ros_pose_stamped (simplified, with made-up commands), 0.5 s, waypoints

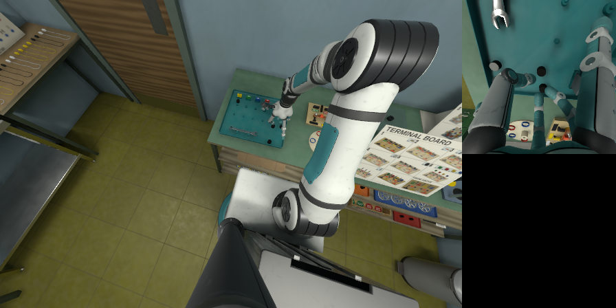R 536 93 74, 0 0 -100, 69 -72 0, 24, tips 0 -22 145, 107 -35 135, 11 16 145, -11 16 145, -107 -34 134. Base. Camera -4 203 818, 35 10 -93, 28 -96 0
pose: {position: {x: 0.5357, y: 0.0926, z: 0.0743}, orientation: {x: 0.929, y: 0.371, z: -0.002, w: 0.001}}
gripper: {position: 0.0244}
thumb: {thumb_x: 0.0000, thumb_y: -0.0220, thumb_z: 0.1454}
index: {index_x: 0.1068, index_y: -0.0347, index_z: 0.1347}
middle: {middle_x: 0.0113, middle_y: 0.0157, middle_z: 0.1454}
ring: {ring_x: -0.0113, ring_y: 0.0155, ring_z: 0.1452}
little: {little_x: -0.1068, little_y: -0.0345, little_z: 0.1345}
base: {forward: 0.0000, left: 0.0000, turn_left: 0.000}

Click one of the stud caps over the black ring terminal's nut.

pose: {position: {x: 0.5411, y: 0.0978, z: 0.0198}, orientation: {x: 0.928, y: 0.371, z: -0.002, w: 0.001}}
gripper: {position: 0.0301}
thumb: {thumb_x: 0.0000, thumb_y: -0.0233, thumb_z: 0.1464}
index: {index_x: 0.1129, index_y: -0.0370, index_z: 0.1293}
middle: {middle_x: 0.0133, middle_y: 0.0191, middle_z: 0.1468}
ring: {ring_x: -0.0135, ring_y: 0.0183, ring_z: 0.1465}
little: {little_x: -0.1127, little_y: -0.0368, little_z: 0.1293}
base: {forward: 0.0000, left: 0.0001, turn_left: 0.000}
